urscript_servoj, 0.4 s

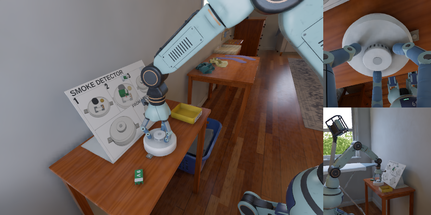R joints -17 28 94 -4 47 148, 482 156 51, 0 0 -100, -62 -79 0, 61, tips 0 -39 147, 33 19 147, -33 19 147. Torso joints 155. Camera 130 507 474, 59 -62 -51, -75 -66 -5
servoj([-0.3021, 0.4856, 1.6428, -0.0716, 0.8285, 2.5818])
rq_move(146)
set_thumb([0.000, -0.039, 0.147])
set_index([0.033, 0.019, 0.147])
set_middle([-0.033, 0.019, 0.147])
set_torso([0.155])

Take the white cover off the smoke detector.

rq_move(168)
set_thumb([0.000, -0.032, 0.147])
set_index([0.029, 0.016, 0.147])
set_middle([-0.029, 0.016, 0.147])
